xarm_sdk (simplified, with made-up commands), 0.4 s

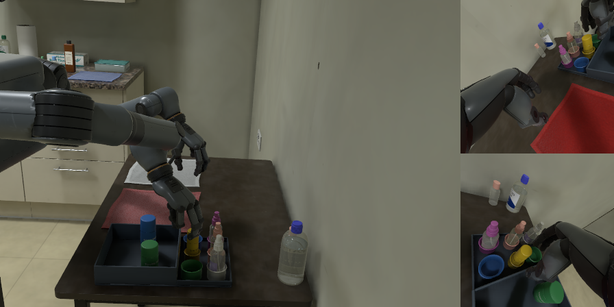R 524 53 861, 6 3 -100, 85 -53 3, 50, tips 16 13 124, 26 79 125, 6 79 124, -13 42 61. L 460 326 905, 0 -1 -100, -97 24 0, 45, tips 17 -16 124, 26 -77 125, 6 -77 124, -13 -40 66. Base. Camera 771 -869 1420, -14 93 -35, 98 18 6
right.set_servo_cartesian([523.8, 53.3, 860.7, 178.3, -3.4, 58.4])
right.set_gripper_position(440)
right.move_thumb(16.2, 13.0, 123.8)
right.move_index(26.5, 79.3, 125.1)
right.move_middle(5.6, 79.1, 124.3)
right.move_ring(-13.4, 41.6, 60.8)
left.set_servo_cartesian([459.6, 325.8, 905.2, 180.0, -0.5, -103.9])
left.set_gripper_position(395)
left.move_thumb(16.5, -15.8, 123.6)
left.move_index(26.3, -77.2, 125.0)
left.move_middle(5.6, -76.7, 124.2)
left.move_ring(-13.1, -39.9, 66.2)
base.move(0.0, 0.0, 0.0)

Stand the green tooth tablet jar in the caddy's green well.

right.set_servo_cartesian([460.3, 4.4, 869.4, 180.3, -0.7, 58.4])
right.set_gripper_position(492)
right.move_thumb(17.1, 10.9, 123.7)
right.move_index(26.6, 82.6, 125.0)
right.move_middle(5.6, 82.4, 124.3)
right.move_ring(-13.3, 40.6, 66.5)
left.set_servo_cartesian([459.3, 325.3, 905.5, 180.0, -0.5, -103.9])
left.move_thumb(16.6, -15.4, 123.6)
left.move_index(26.7, -78.1, 124.9)
left.move_middle(5.6, -76.8, 124.2)
left.move_ring(-13.3, -40.1, 65.5)
